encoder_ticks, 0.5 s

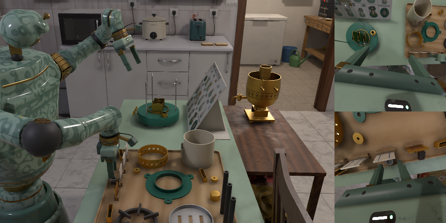R joints 104 20 -104 105 -120 91 -134, 453 -47 60, 0 0 -100, 21 -98 0, 39. L joints 149 78 -96 127 146 -123 92, 413 341 347, 42 0 -91, -1 -100 0, 110. Torso joints 239. Base. Camera 847 -900 705, -20 89 -41, 97 22 1
3228,2278,862,3245,686,3087,520,39,3740,2935,958,3495,3704,647,3098,110,239,0,0,2048

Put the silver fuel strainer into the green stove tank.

3309,2293,905,3304,711,3146,531,39,3841,2902,984,3447,3842,537,3168,110,195,0,0,2048
